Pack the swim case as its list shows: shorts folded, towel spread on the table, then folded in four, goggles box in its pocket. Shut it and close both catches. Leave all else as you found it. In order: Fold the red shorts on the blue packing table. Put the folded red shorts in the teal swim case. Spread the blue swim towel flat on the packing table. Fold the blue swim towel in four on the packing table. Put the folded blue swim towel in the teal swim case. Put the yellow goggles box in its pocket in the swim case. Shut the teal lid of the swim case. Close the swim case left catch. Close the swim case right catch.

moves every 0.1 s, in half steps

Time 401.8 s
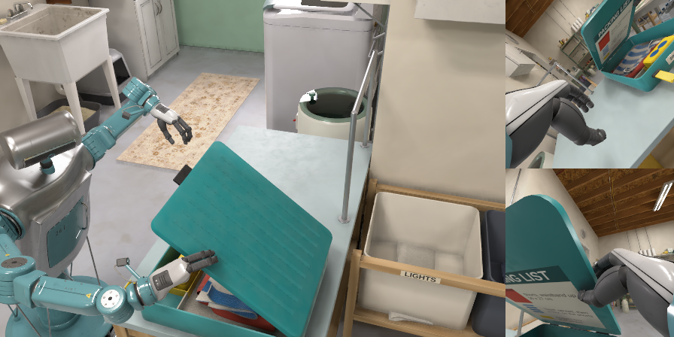C536 R462710450569529566562429466019t515530624i521564626m504564625e349720448 L426723604529595490417531547050t515485624i521421626m504421626e383724682

R505500495 B497502500
R504500497 B498501500
R504498497
B499500500
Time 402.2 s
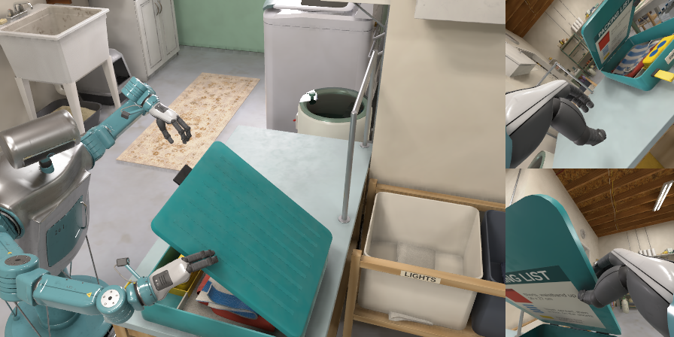C536 R463710449569529566562429466019t515530624i521564626m504564625e350721450 L425723605530595490417531547050t515485624i521421626m504421626e383724682

hold
hold
R500500500
hold
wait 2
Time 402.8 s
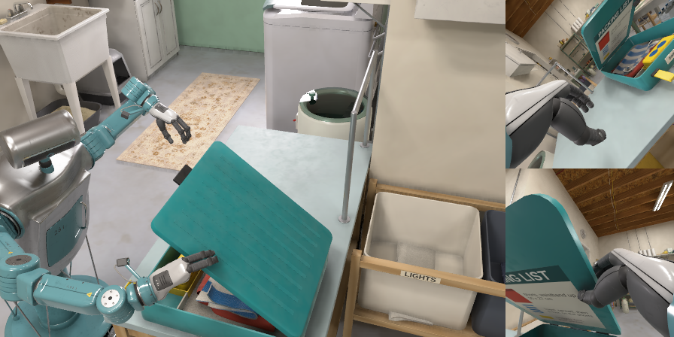C536 R463710449569529566562429466019t515530624i521564626m504564625e349721451 L425723605529595490417531547050t515485624i521421626m504421626e382724683

R498502500 L500496488498502498500t500499500i500501500m500502500
R494502503t501503500 L498490474497502496500t500495500i500503500
R492502503498500498500 L496486464495504495500t500498500m500503500
R492502503 L497484460495504495500t500498500m500501500
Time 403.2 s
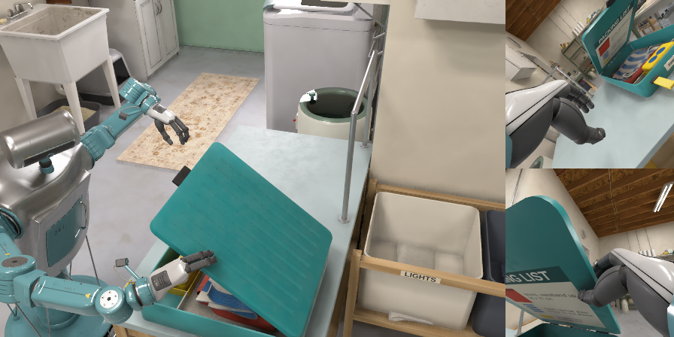C536 R461710450570529566561428466019t515530625i521564626m504564625e348721449 L425721599532594487419534548045t515483624i521424626m504423626e385723680

R490504504498500498500 L496484456495504495500t500493499i500505499m500503499
R490506504 L497484450493504493500t500499500i500502500m500501500
R489506504498500498500 L497482446493506493500t500495499i500505499m500503499
R489504504 L496482444493506493500t500501500i500499500m500501500
